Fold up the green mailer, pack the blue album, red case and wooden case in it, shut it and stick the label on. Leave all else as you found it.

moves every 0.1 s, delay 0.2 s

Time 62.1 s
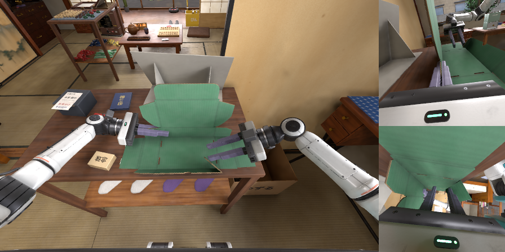C551 R516622315412547499501500400037e610589250 L479622340598520501500501400002e400588268 E500550

R501501495
R518499505
R535496514
R537486522500500501500
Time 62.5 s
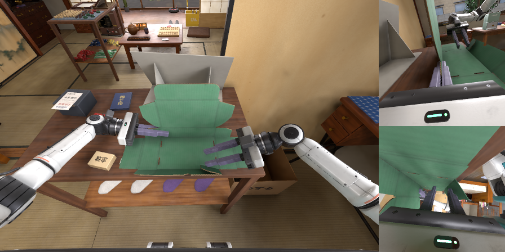C551 R515622311412547499501500400032e611590247 L479622340598520501500501400002e400588268 E500550

R529478526499500501500
R523476531
R519477535500501500500
R517482539
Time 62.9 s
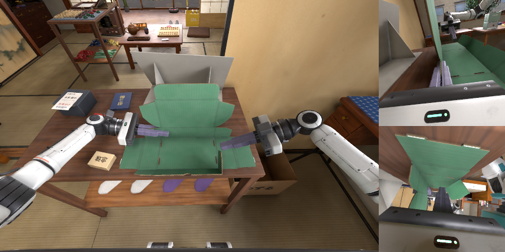C551 R531614323411546498501499400000e613585253 L479622340598520501501501400002e400588268 E500550

R516491541500500500500
R513508539
R508523534
R499534524
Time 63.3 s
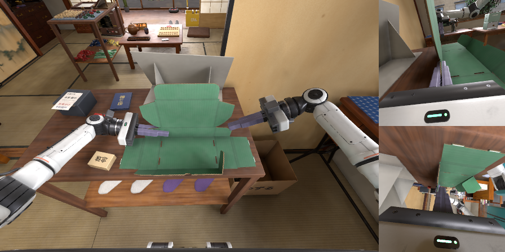C551 R537609338411545499501499400000e608582263 L479622340598520501501501400002e400588268 E500550

R492537512501500498500
R494526494
R500510479
R499501473
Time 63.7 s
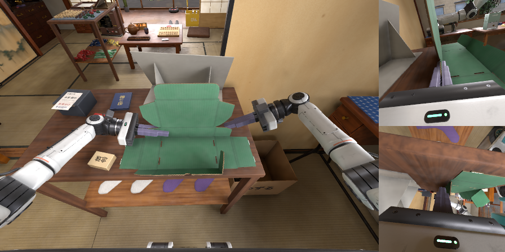C551 R536623346411546498502499400000e598581273 L479622340598520501501501400002e400588268 E500550

R491500472e519506473
R482500473
R475500475
R472500482
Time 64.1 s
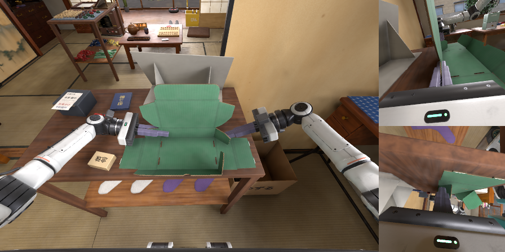C551 R532624334412547499501500400000e606586260 L479622340598520500500501400002e401587269 E500550

R471500491
R471500503
R474500512
R481500517
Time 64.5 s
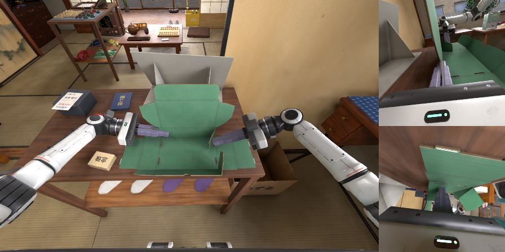C551 R521624329412547499501499400000e605589258 L479622340598520500500501400002e400588269 E500550

R488500517
R494500512
R501500505
R517499495
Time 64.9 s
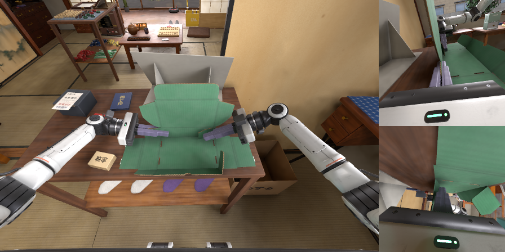C551 R514624336412547498502499400000e598589265 L479622340598520501501501400002e400588268 E500550

R531497488
R524498490
hold
hold
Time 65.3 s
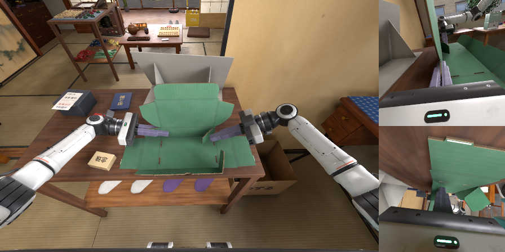C551 R522623333412547499501500400000e602589262 L479622340598520502501501400002e400588268 E500550

R499500500
hold
R512500500
R532500501
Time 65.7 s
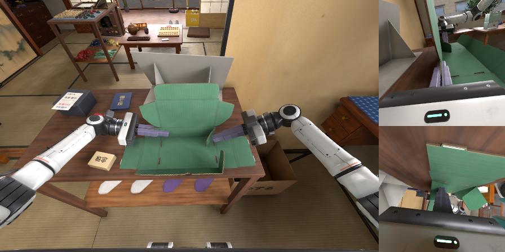C551 R523623332412547499501499400000e603588261 L479622340598520502501501400002e400588268 E500550

R545501501500500499500
R547501500
R547502499500500499500 L500500503
R547504499 L499498508500500498500
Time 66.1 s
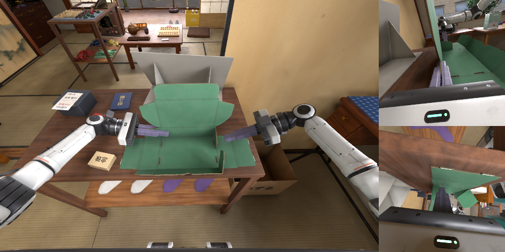C551 R540623333412547499501500400000e608585259 L479622340598520502501502400002e400588268 E500550

R546506500500500498500 L499495514501500496500
R545509501 L498492517501500495500
R533508500 L498491516501500495500
R514504500 L499493513501500496500
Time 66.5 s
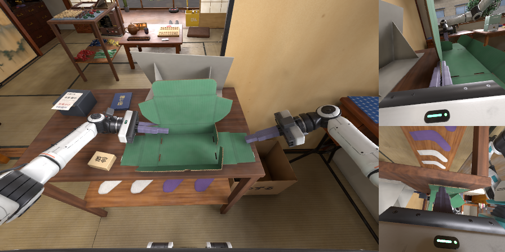C551 R561626332413549499501500400000e612581259 L479621345599516501501501400002e405587273 E500550

R496501500 L499496508500500497500
R482500499500500499540
R480496499501501496540e507499492 L500500500501500500500
R485489500502504492540 L501502499501500501500
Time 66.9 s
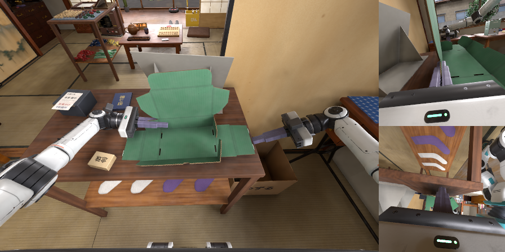C551 R561627332413550499501500400000e611581259 L478619349599512501501501400002e410585278 E500550

R489482498504506489540 L501503499500500502500
R491477495505507488540 L502504500500500502500
R488478491506507487540 L501505501501499503500
R482482487507506487540 L501507502501498504500
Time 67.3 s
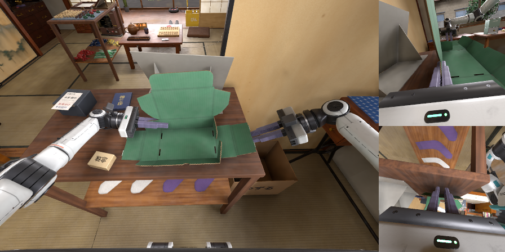C551 R556621331421561507495504400027e617579253 L478619348599514500500501400002e409585277 E500550

R475487482507506487540 L501507502501498504500
R469490480508507487533 L501506501500499504500
R466493479508506488500 L501504501
R467496479508505488500
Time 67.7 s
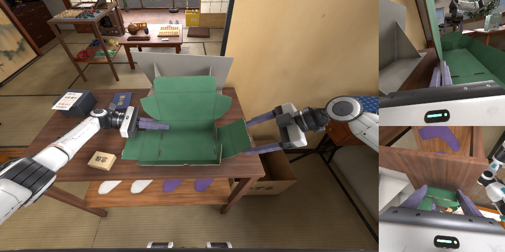C551 R547614325437575522486517402106e625571245 L479622349598519500500501400002e409584277 E500550

R471501479508504488500
R474506480508504489500
R479508485508504490500
R484508492508504491500
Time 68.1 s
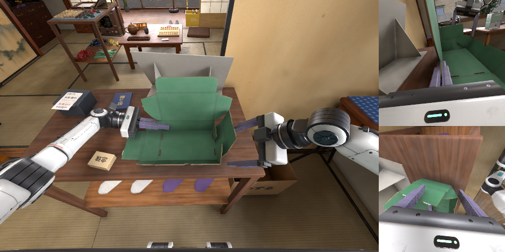C551 R534614316454581536483532407110e624572247 L479622349598520501501501400002e408585277 E500550

R490504506506503493500
R496499523503501495500
R499496533500499496500
R500493535500499496500
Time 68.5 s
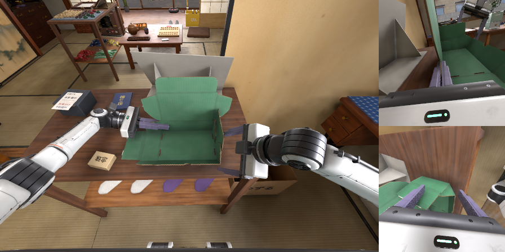C551 R528616316467582547483543412110e616581252 L479622349598520501501501400002e408585277 E500550

R494491527500499494500
R486492514500499490500
R483495505498496487500
R485499502496492487500e473491531
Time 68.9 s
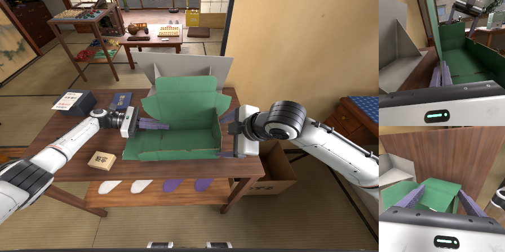C551 R526613328474585545488543411110e608581263 L479622349598520503503501400002e408585276 E500550

R488504501495491490500
R491507501495492493500
R493507501496492495500
R494507501496493495500
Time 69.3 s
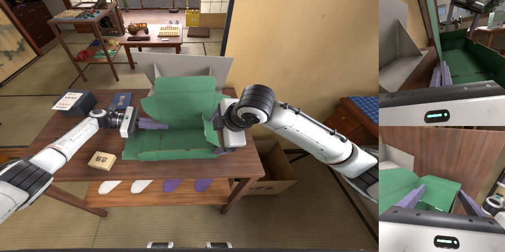C551 R521614328487593535507537407110e595578278 L478622350598520503503502400002e407585276 E500550

R494510500494492494500
R493513499491489493500
R496515499490488494500
R502517499489488495500
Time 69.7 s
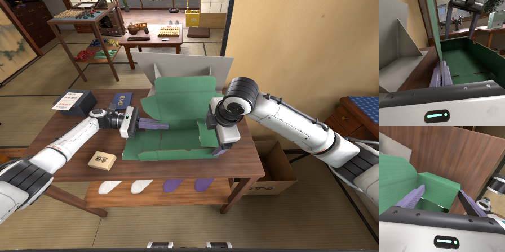C551 R519616328492596527519528406110e591577281 L478622350598520503503502400002e407585276 E500550

R507517497492486496500
R509513496497483497500
R511508495500482496500
R513505495501482496500
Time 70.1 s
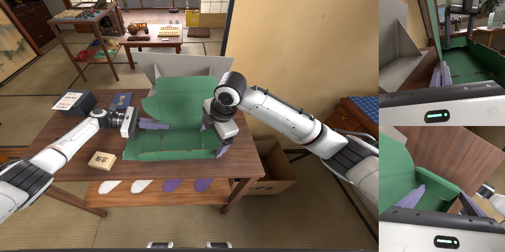C551 R520621327495599514539515409110e587575285 L479622349598520503503502400002e408585276 E500550

R511503494501482496500
R510502495501483495500
R510501496501483495500
R509501496501483496460
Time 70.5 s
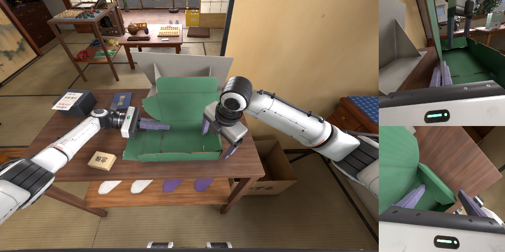C551 R524622325497599515563514424110e591573283 L479622349598520501501501400002e408585277 E500550

R509501496501483496500e510492499
R509501496501483496500
R507500498500483495500
R506501500500484495500
